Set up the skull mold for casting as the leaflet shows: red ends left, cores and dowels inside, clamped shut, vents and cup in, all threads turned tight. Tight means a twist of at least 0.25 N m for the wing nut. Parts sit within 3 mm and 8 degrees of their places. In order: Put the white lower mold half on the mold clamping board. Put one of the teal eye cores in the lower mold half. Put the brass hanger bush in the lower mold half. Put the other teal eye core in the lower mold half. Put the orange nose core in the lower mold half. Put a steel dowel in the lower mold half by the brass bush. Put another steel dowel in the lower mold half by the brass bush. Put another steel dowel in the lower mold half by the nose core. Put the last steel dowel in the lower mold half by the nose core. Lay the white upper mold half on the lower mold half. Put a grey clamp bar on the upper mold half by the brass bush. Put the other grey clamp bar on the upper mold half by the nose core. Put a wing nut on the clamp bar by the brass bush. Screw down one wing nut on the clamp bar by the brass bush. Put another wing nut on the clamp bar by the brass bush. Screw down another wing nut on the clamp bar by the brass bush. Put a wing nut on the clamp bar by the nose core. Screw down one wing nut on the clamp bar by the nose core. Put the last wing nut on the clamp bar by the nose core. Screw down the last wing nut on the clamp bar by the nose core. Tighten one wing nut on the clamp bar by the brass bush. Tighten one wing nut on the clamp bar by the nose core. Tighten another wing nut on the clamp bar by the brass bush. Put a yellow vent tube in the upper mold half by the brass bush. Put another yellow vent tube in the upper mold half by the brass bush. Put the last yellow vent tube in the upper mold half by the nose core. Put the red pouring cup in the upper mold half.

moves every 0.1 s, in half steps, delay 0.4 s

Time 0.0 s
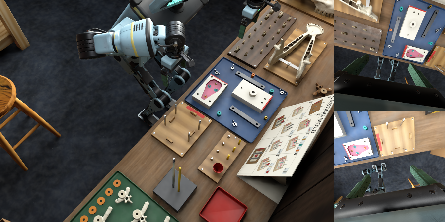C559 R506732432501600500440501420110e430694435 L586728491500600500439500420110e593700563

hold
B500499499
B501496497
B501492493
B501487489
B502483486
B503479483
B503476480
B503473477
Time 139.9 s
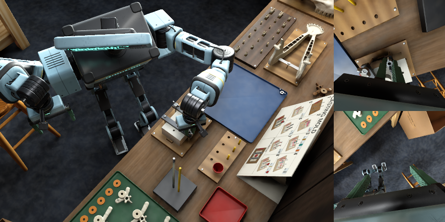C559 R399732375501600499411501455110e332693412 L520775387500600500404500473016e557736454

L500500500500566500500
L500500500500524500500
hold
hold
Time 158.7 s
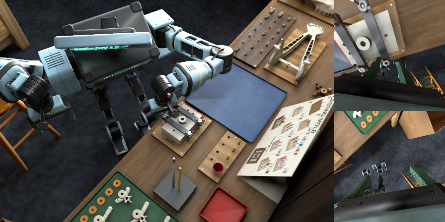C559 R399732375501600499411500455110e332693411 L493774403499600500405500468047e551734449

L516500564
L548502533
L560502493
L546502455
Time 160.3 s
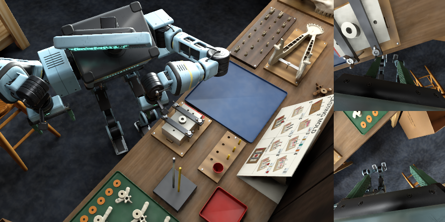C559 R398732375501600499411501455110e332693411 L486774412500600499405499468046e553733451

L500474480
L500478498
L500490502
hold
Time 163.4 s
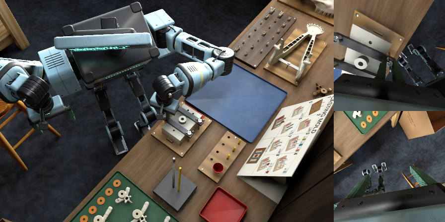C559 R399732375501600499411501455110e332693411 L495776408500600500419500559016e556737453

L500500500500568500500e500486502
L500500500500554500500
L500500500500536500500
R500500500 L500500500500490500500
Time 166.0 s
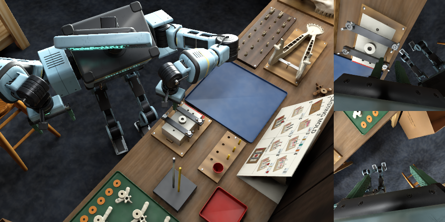C559 R399732375501600499411501455110e332693411 L503767418500600500402500517032e561726465

L512542516500472500500
L506540509500488500500
L502528502
L500514500
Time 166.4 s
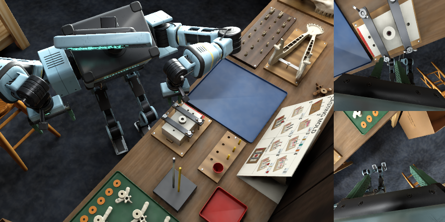C559 R399732375501600499411501455110e332693411 L507771423500600500406500467032e565726472

L500504500500500500468
hold
hold
hold
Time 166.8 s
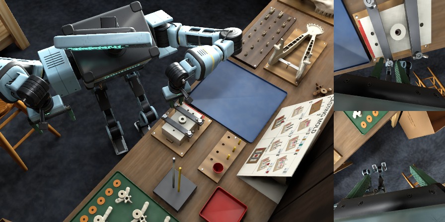C559 R399732375501600499411501455110e332693411 L507776423500600500407500464032e566729473

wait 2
L500500500500542500500
L500500500500586500500e501512496
L500500500500604500500
L500500500500604500500e501512496
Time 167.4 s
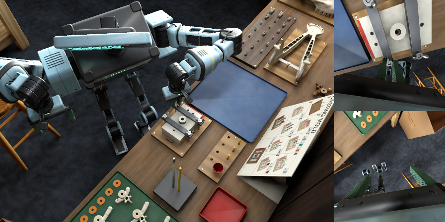C559 R399732375501600499411501455110e332693411 L507776423500600500407500464016e566729473

L500500500500604500500
L500500500500600500500
L500500500500590500500
L500500500500578500500e499510494
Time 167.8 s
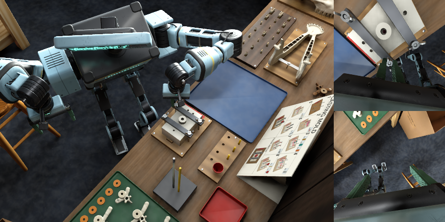C559 R399732375501600499411501455110e332693411 L507776423500600500403500522016e566732472

L500500500500572500500
L500500500500572500500
L500500500500572500500e497506495
L500500500500568500500
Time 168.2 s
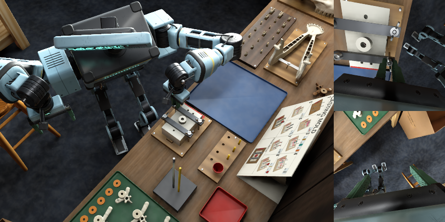C559 R399732375501600499411501455110e332693411 L507776423500600500445500583016e567735471

L500500500500488500500
hold
hold
hold
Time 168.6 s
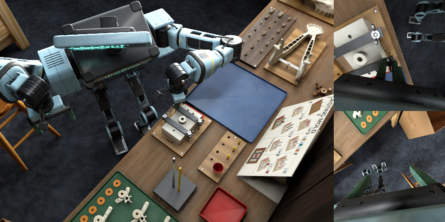C559 R399732375501600499411501455110e332693411 L507776423500600500492500600016e567737470

hold
L500500500500498500510
hold
hold
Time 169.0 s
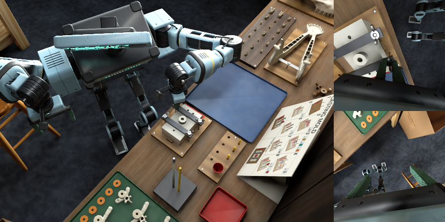C559 R399732375501600499411501455110e332693411 L507776423500600500476500597016e567736470

hold
L500498500
L500488500
L500476500
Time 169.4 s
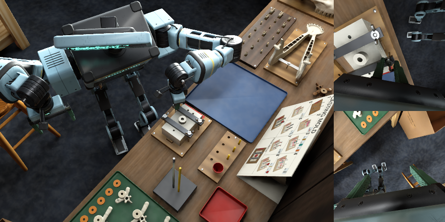C559 R399732375501600499411501455110e332693411 L507776423500600500476500597026e567736470

L503460493500496500500
L505452485500488500506
L511458473500464500500
L514474462500440500500
L517488457500416500500e490478492
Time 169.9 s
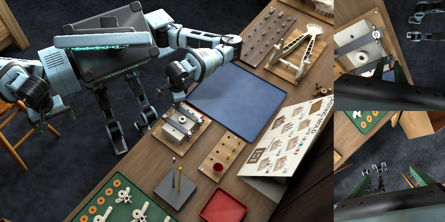C559 R399732375501600499411501455110e332693411 L507771423500600500474500597026e566734470

L519496455500398500500e488476490
L517500455500390500500e490482490
L515500458500390500500e489486488
L516500462500390498500e487482488
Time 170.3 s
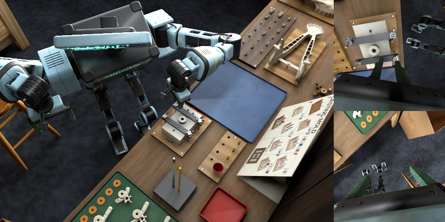C559 R399732375501600499411500455110e332693411 L510765415500600500438500578032e564730467

L514500462500388498500e487484488
L514500462500390498500e487488486
L516500460500390500500e487488486
L517500457498390500500e484484485
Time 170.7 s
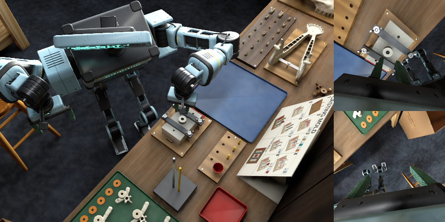C559 R399732375501600499411501455110e332692411 L513765406500600501400500508032e561726465

L519500455498394498500e482484483
L517508455500410498500
L515520458500430500500
L514536468498458500500
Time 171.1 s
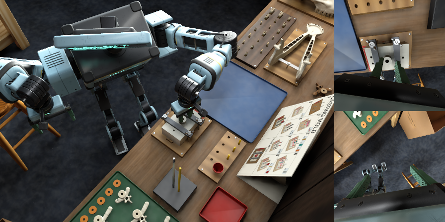C559 R399732375501600499411500455110e332692411 L517765397500600500427500432032e558723462

L510548479498480500500
L504544489
L501532496
L498516500
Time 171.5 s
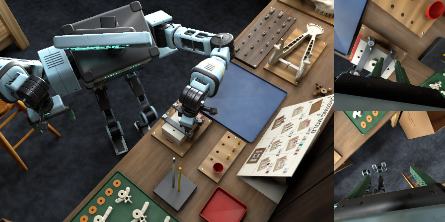C559 R399732375501600499411501455110e332693411 L520769389500600500471500404032e555723457

L500504502500500500468
hold
L500500500
hold
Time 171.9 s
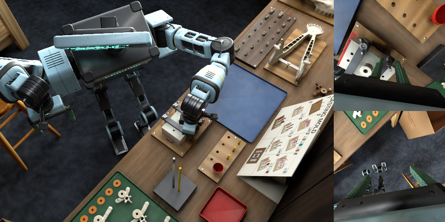C559 R399732375501600499411501455110e332693411 L521776387500600500474500403032e556727456

hold
hold
L500500500500542500500e497496497
L500500500500586500500
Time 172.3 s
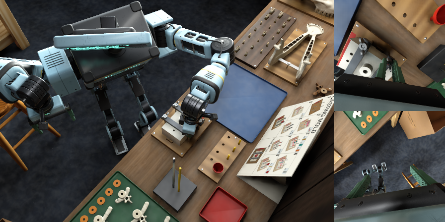C559 R399732375501600499411501455110e332693411 L521776387500600500474500403016e556727456

L500500502500604500500
L500500502500604500500
L500500502500604500500e502508500
L500500502500602500500
L500500502500590500500
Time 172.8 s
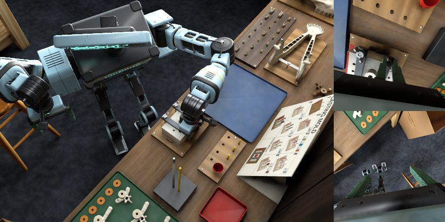C559 R399732375501600499411501455110e332692411 L521776387500600500424500434016e556728456

L500500502500578500500
L501500504500572500500e500500498
L503500503502570500500
L502500502502554500500
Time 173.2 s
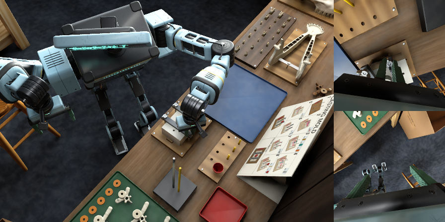C559 R399732375501600499411501455110e332693411 L520776387500600500400500491016e556731456

L500500500500500500500
hold
hold
hold
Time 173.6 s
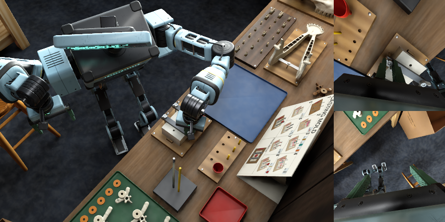C559 R399732375501600499411501455110e332692411 L520776387500600500407500537016e556731455

hold
L500500500500500500510
hold
hold
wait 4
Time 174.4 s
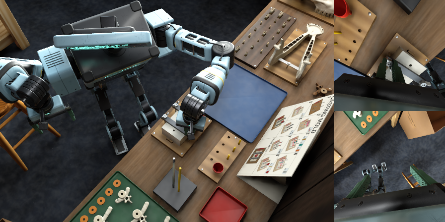C559 R399732375501600499411501455110e332692411 L520776387500600500404500529016e556731455

L500492500
L500482500
L503470505500494500500
L508466510500482500500
L516470517500464500500e509478521
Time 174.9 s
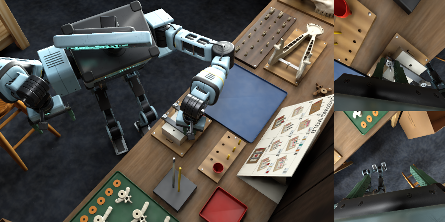C559 R399732375501600499411501455110e332692411 L520775387500600500404500529026e556731455

L519478522500446500506e512478526
L522486528500426500500
L522494528500412500500
L522496528500406500500
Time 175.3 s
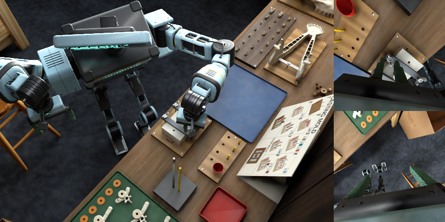C559 R399732375501600499411501455110e332692411 L522770389500600500402500520026e557728458

L523496530502406500500e515488532
L522502528502416500500e513486530
L520510526500430500500
R500500500 L517522521500450500500
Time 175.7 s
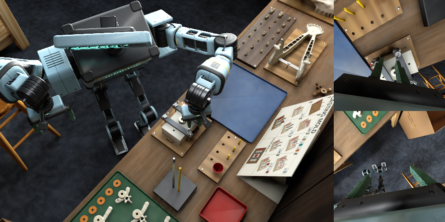C559 R399732375501600499411501455110e332692411 L527767395500600499410500456032e561726464

L514534517500470500500
L511538512500486500500
L503534505500494500500
L500522500
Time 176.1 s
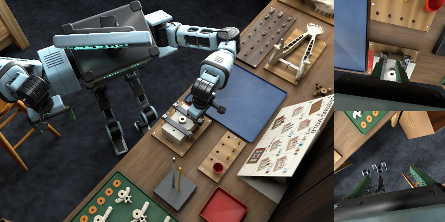C559 R399732375501600499411501455110e332692411 L531768400500600499442500419032e564725470

L500510498500500500468
hold
hold
hold
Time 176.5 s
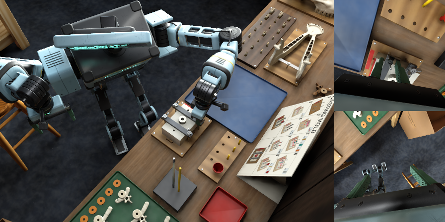C559 R399732375501600499411501455110e332692411 L533776402500600500451500413032e566728472

hold
hold
L500498502500544500500
L500498502500586500500e500502498
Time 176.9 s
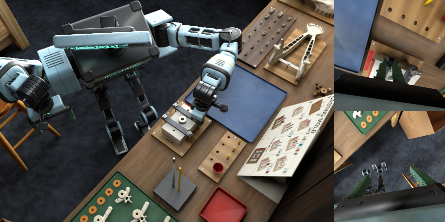C559 R399732375501600499411501455110e332692411 L533776402500600500450500413016e566728472

L500498502502602500500
L500498502502604500500
L500498502500606500500
L500498502500602500500e502508500
L500498502500590500500
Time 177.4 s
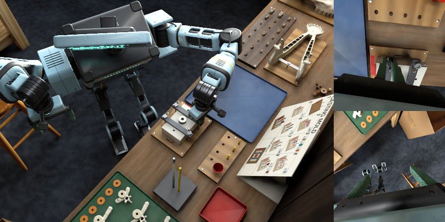C559 R399732375501600499411501455110e332692411 L533776402500600500415500447016e566729472

L500498502502578500500
L500498502502574500500e500502498
L500498502500570500500
L500498502500552500500
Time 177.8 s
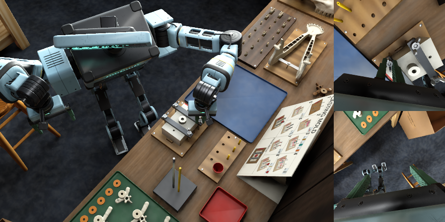C559 R399732375501600499411501455110e332692411 L532776402500600499401500517016e566732471

L500498500500536500500
L500500500500494500500
hold
L500500500500492500500
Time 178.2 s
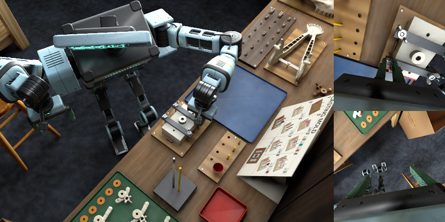C559 R399732375501600499411501455110e332692411 L532776402500600500421500561016e566733471

hold
hold
L500500500500500500510
hold
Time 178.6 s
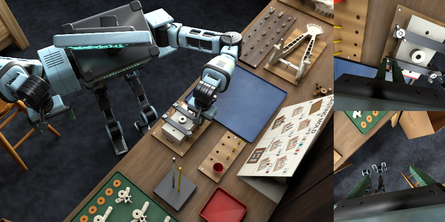C559 R399732375501600499411501455110e332692411 L532776402500600500418500557016e566733471

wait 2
L500498500
L500488500
L500476500
L503458497
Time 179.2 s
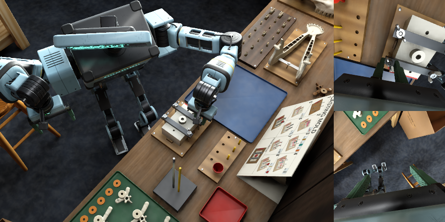C559 R399732375501600499411501455110e332692411 L532776402500600500418500557026e566733471

L510448492500500500496
L526458480500498500500e490478492
L544476466500496500500e489484488
L564502454500492500500
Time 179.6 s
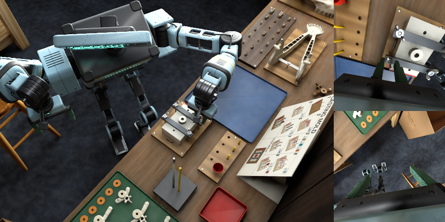C559 R399732375501600499411501455110e332692411 L533770402500600500418500557026e566731471

L576524443500488500500
L583538439500486500500
L585540437500484498500
L583538439500486498500
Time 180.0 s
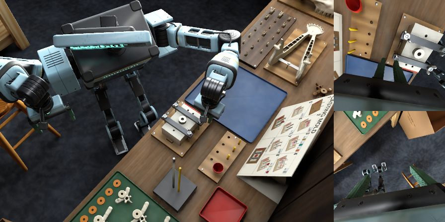C559 R399732375501600499411500455110e332692411 L544766394500600500415500553022e563728467

L576536443500490498500
L558532457500494498500
L541526471500496498500
L521514485
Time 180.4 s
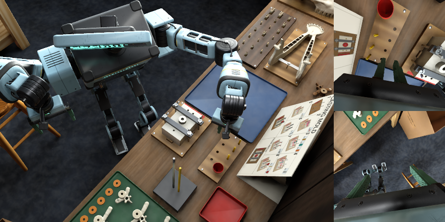C559 R399732375501600499411500455110e332692411 L561774380499600501410499544022e558733458

hold
L502500498
hold
hold
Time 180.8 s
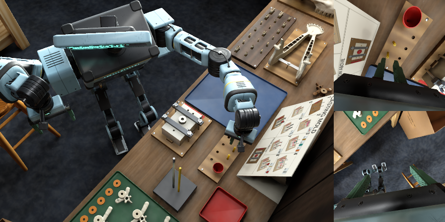C559 R399732375501600499411500455110e332692411 L568778375500600501409499542022e552736449

L500512500
Re502500500 L500524500e508504509
L500538500
L500544500
L500542500
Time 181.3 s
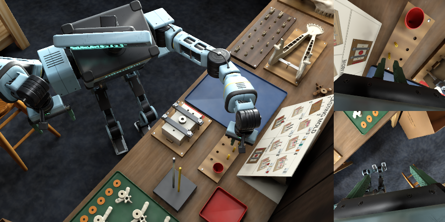C559 R399732375501600499411501455110e332692411 L569779375500600500409500542022e552736449

L500532500
L500516500
L500506500498500500478
L500500500
